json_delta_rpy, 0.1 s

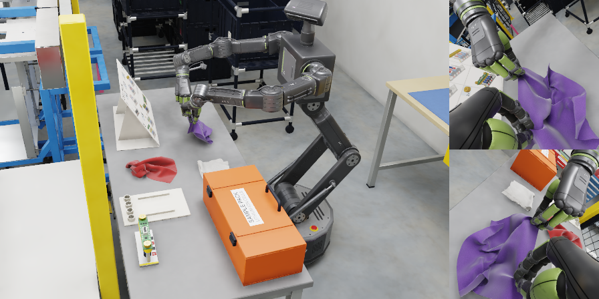R 585 -27 113, 0 -1 -100, 10 100 -1, 0, tips 17 47 121, 23 54 124, 7 53 124, -10 43 56, -22 42 51. L 581 123 118, 0 -1 -100, -22 97 -1, 0, tips 15 -45 123, 23 -56 125, 6 -55 125, -10 -43 56, -22 -42 51. Base. Camera 965 2027 1257, -22 -80 -55, -97 25 3

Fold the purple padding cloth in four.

{}
